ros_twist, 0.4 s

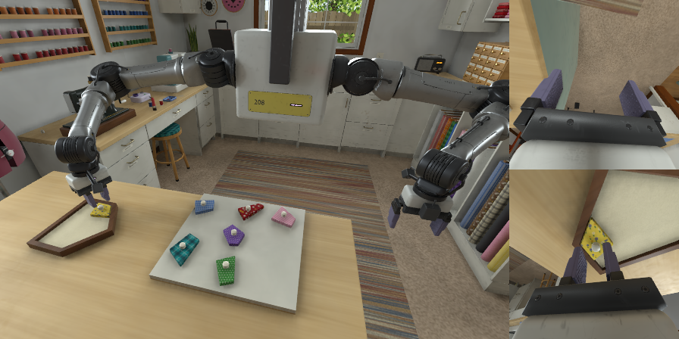R 421 -500 911, 0 0 -100, 93 -36 0, 29. L 320 412 938, 0 0 -100, 0 100 0, 94. Base. Camera 873 116 1398, -82 -20 -54, -25 97 1

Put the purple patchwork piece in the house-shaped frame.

right_twist: {linear: {x: -0.002, y: 0.198, z: 0.068}, angular: {x: 0.00, y: -0.01, z: 0.63}}
right_gripper: {position: 0.036}
left_twist: {linear: {x: 0.000, y: 0.000, z: 0.000}, angular: {x: 0.00, y: 0.00, z: 0.00}}
left_gripper: {position: 0.094}
cmd_vel: {linear: {x: 0.000, y: 0.000}, angular: {z: 0.000}}
